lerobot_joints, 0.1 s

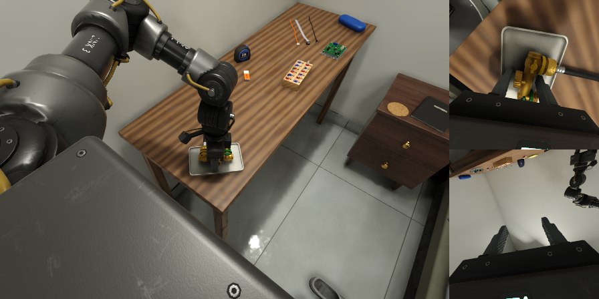R joints 23 57 -44 104 -5 30 53, 534 -224 204, 46 88 11, -89 46 -2, 70. L joints 89 45 -122 116 -63 -14 108, 414 328 21, -2 4 -100, 76 65 1, 50. Torso joints 718. Camera 108 45 645, 46 37 -81, 62 -78 0
{"right_j1.pos": 22.7, "right_j2.pos": 56.6, "right_j3.pos": -44.1, "right_j4.pos": 103.8, "right_j5.pos": -4.6, "right_j6.pos": 30.5, "right_j7.pos": 53.1, "right_grip.pos": 64, "left_j1.pos": 89.1, "left_j2.pos": 45.0, "left_j3.pos": -121.8, "left_j4.pos": 115.7, "left_j5.pos": -63.0, "left_j6.pos": -13.9, "left_j7.pos": 107.9, "left_grip.pos": 45, "t1.pos": 718.3}

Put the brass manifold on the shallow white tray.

{"right_j1.pos": 22.7, "right_j2.pos": 56.6, "right_j3.pos": -44.1, "right_j4.pos": 103.8, "right_j5.pos": -4.6, "right_j6.pos": 30.5, "right_j7.pos": 53.1, "right_grip.pos": 64, "left_j1.pos": 89.5, "left_j2.pos": 45.1, "left_j3.pos": -121.7, "left_j4.pos": 116.2, "left_j5.pos": -63.4, "left_j6.pos": -13.8, "left_j7.pos": 108.4, "left_grip.pos": 45, "t1.pos": 718.4}
